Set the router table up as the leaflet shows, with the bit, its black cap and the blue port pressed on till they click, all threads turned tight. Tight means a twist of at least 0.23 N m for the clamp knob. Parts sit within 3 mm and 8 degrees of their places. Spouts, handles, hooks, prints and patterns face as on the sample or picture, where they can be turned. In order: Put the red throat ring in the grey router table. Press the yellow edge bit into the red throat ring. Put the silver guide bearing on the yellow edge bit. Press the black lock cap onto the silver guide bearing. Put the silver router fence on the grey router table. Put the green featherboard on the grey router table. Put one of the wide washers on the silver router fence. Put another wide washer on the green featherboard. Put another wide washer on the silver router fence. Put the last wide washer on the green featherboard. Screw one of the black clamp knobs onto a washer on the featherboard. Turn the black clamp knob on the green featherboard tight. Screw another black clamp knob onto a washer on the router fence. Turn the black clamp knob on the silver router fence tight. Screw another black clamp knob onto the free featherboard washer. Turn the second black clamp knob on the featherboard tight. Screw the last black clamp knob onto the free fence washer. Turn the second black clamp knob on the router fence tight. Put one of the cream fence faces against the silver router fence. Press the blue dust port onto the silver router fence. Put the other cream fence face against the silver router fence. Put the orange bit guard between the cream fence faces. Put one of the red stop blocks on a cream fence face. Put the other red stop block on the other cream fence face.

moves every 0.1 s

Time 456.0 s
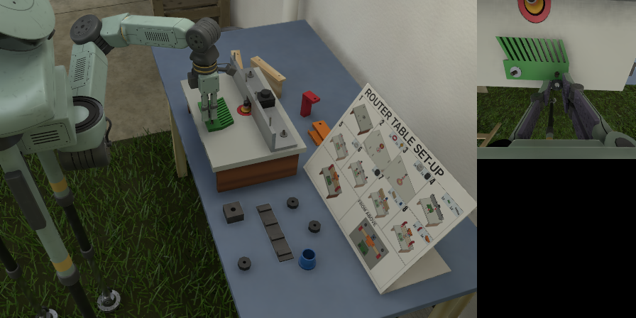C545 R478713513500600500534500406020e397673546

R503501501
R506502503
R507504503
R505505502
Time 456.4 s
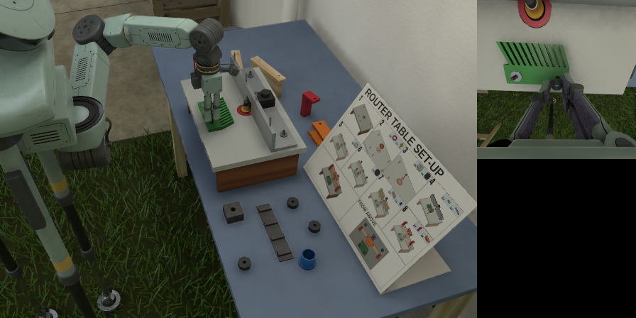C545 R480714514500600500534500406020e398673546

R502504501
hold
hold
R500500500
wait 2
R500501500
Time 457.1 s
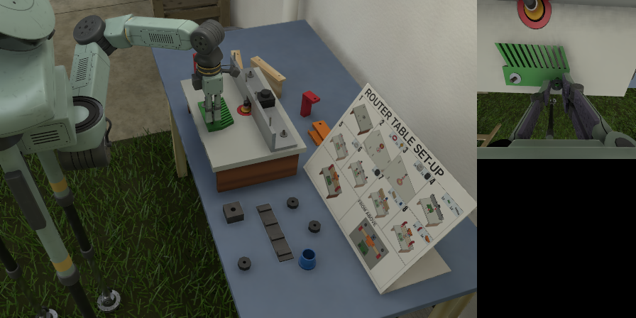C545 R481715514500600500534500406020e398674546

R500503500
R500505500
R500506500
R500506500
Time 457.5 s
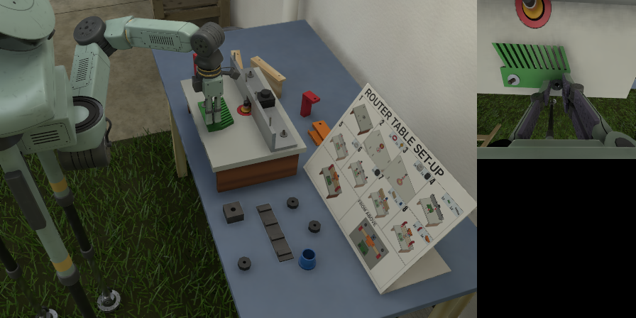C545 R481717514500600500534500406020e398675547

R500506500
R500506500
R500506500
R500505500
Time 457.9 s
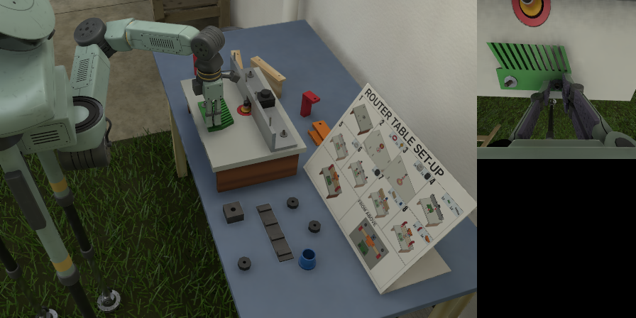C545 R481720514500600500534500406020e398676547

R500503500
R500501500500500501500
hold
hold
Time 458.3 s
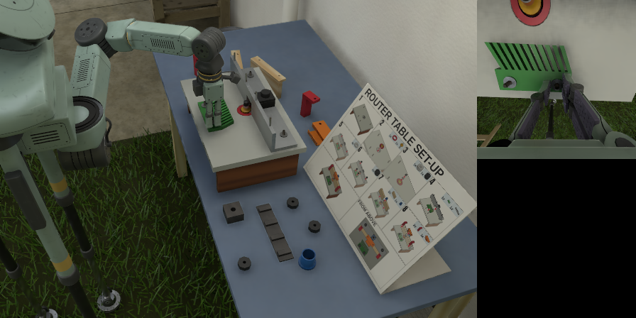C545 R481720514499600500534500406020e399676547

R500500500500500500512
hold
hold
hold
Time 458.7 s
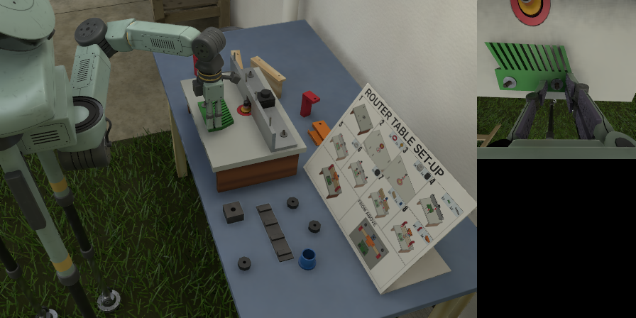C545 R481720514499600500534500406032e399676547

hold
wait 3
R500495500
R501488499500500500509
R503480493500499500500
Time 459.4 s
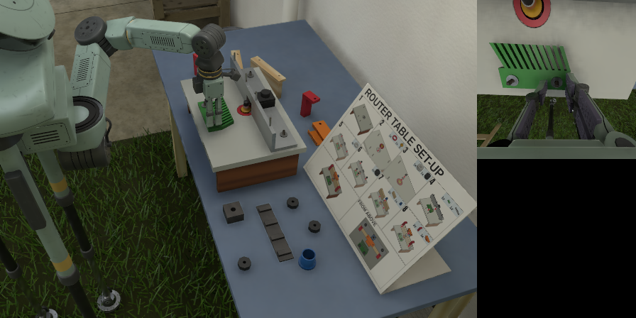C545 R481717514499600500534500406034e399675547

R507478484500497500500
R514484471500493500500
R521495459500491500500
R527504454500489500500
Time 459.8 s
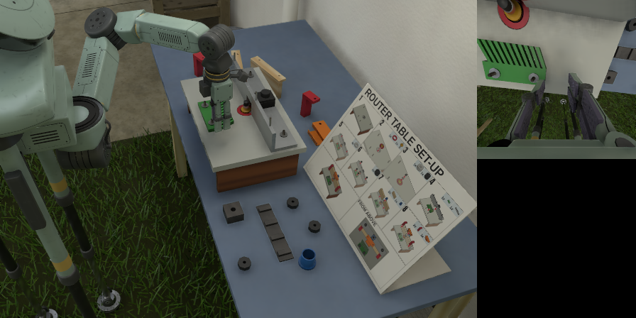C545 R488712500499600500543500410042e408667544

R531507455500489500500
R534508457500488499500e552497490
R536508459500488499500e556507489
R540509462499488499500e555504484
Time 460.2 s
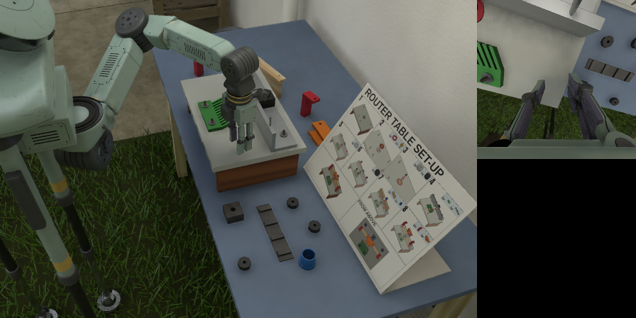C545 R503715482499600500559501419042e431664539

R542509466500488500500e549497479
R545511469500488499500e548500477
R546515473500489499500e548516480
R543523479500490499500e543523482
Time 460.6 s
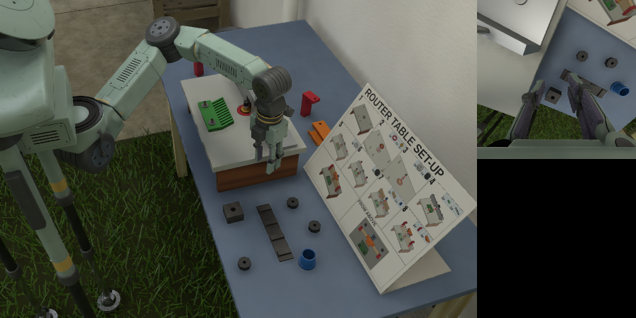C545 R521720469499600500571501430042e452666530

R540531483500491499500e536523483
R534533488500493499500e527517485
R528532492500494499500
R521529495500496499500
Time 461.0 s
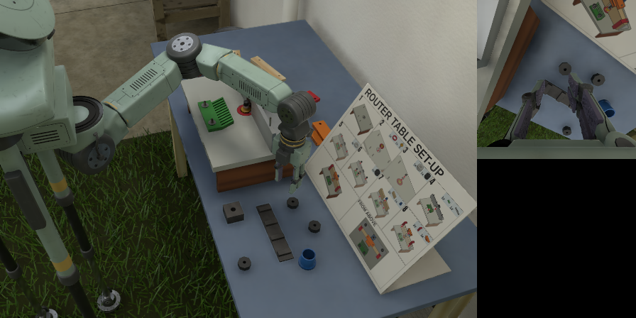C545 R533732464499600500578501437042e465673523

R517527497500497499500
R511520498500498499500
R507516499
R504510500500499499500
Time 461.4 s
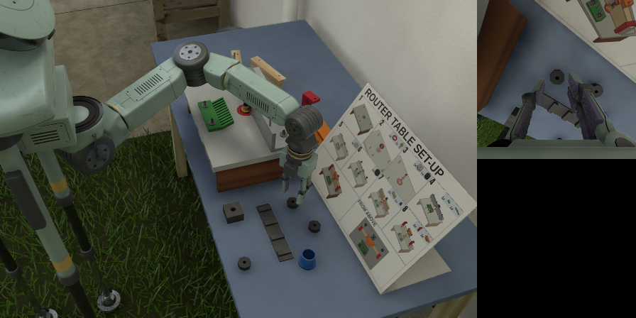C545 R539742463499600501580501440042e470678520

R502506500
hold
hold
hold
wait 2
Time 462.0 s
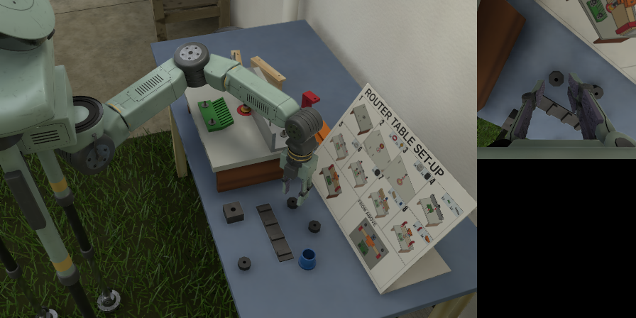C545 R539743463500600501580500440042e470679520

R499505501
R499510501
R499514501
R500515500
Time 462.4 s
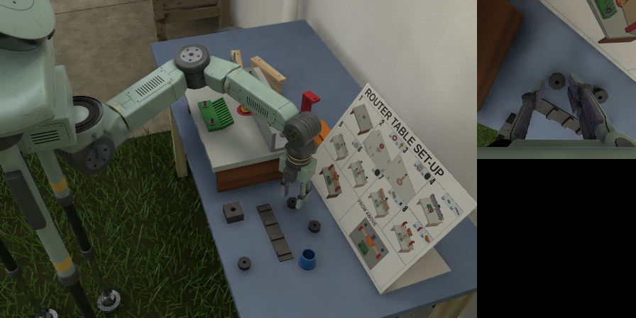C545 R539748463500600500580500440042e470680521

R500514500
R500511500499500500500
R500507500
R500503500
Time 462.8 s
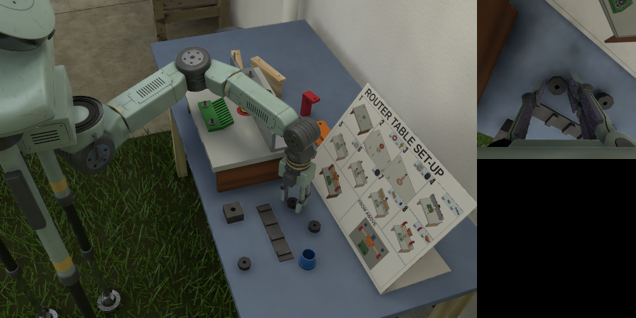C545 R539752463500600500580500440042e470683521

R500501500
hold
R500500500500500500480
hold
hold
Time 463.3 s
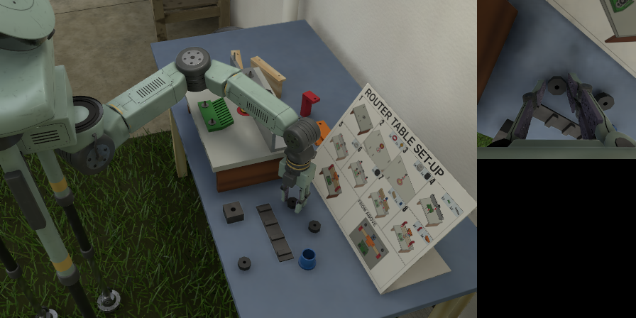C545 R539752463500600500580500440039e470683521

hold
hold
hold
hold
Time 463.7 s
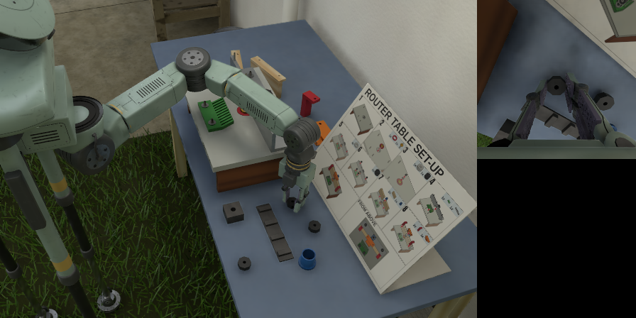C545 R539752463500600500580500440031e470683521

hold
hold
hold
R500495500
R499488500
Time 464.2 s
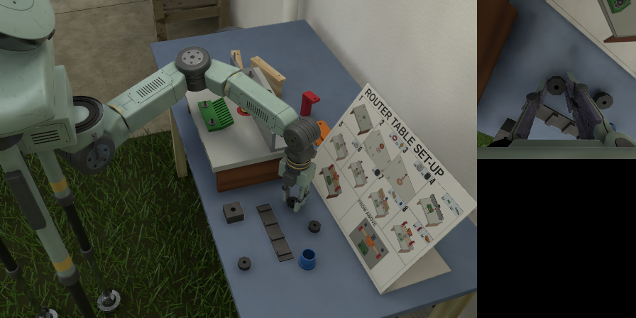C545 R539750463500600500580500440031e470683521

R498478501
R495469502500499500500
R490460505500497500500
R484454508500496500500
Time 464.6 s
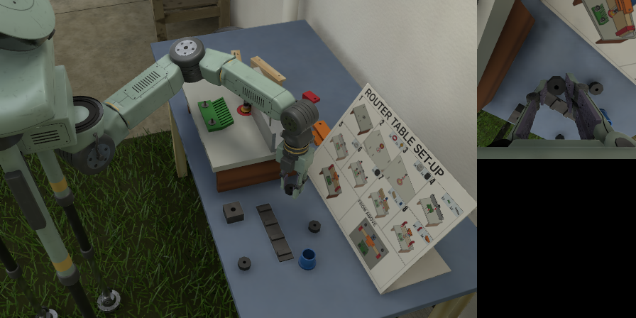C545 R536736465501600500582499443031e467676522

R478454511500495500500
R472457514500493501500e475480513
R466464519500491501500
R463471523500490501500
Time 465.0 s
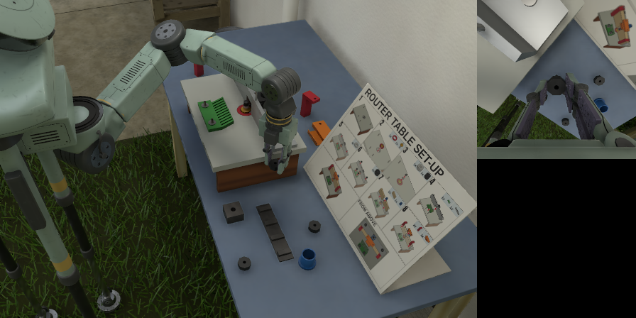C545 R523719472501600500588499452031e456667528

R460478527500489501500
R459484529500488501500
R459489532500487501500
R460492535500487501500
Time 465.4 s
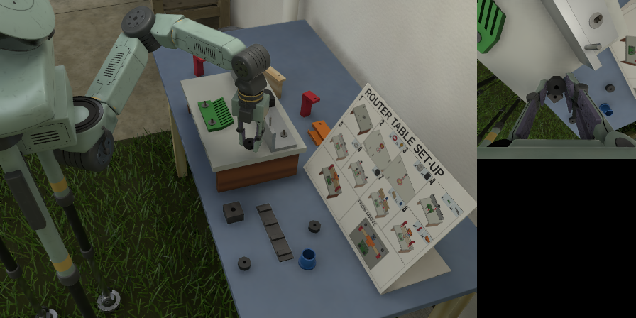C545 R506712484501600500595499468031e436662537

R461494539500487501500
R463495541500487501500e449504513
R466496542500487501500e451506510
R468496543500487501500e453507507
